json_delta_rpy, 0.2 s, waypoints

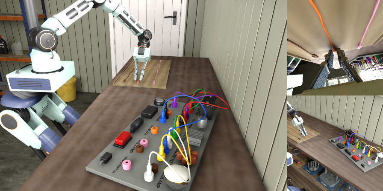R 464 159 32, -6 -71 -70, 100 -8 -1, 15. Base. Camera 600 -1015 446, -8 91 -40, 100 9 0

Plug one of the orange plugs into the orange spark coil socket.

{"arm": {"position": {"x": -0.1, "y": 1.0, "z": -1.0}, "rotation": {"roll": 0.1, "pitch": 0.1, "yaw": 0.1}, "grip": 0.00}}
